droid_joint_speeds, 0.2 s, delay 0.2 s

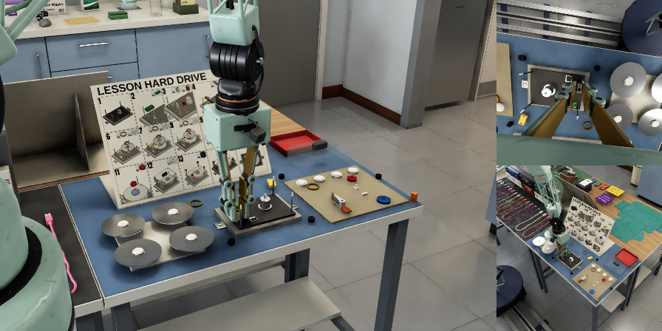R joints -15 56 116 0 9 -52, 681 173 44, 0 0 -100, -92 40 0, 18. Torso joints 288. Base. Camera -110 -517 665, 69 57 -44, 64 -77 0

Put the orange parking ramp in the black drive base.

[0.00, -0.19, 0.04, 0.00, 0.15, 0.00, 0.90, 0.000, 0.000, 0.000, 0.00]
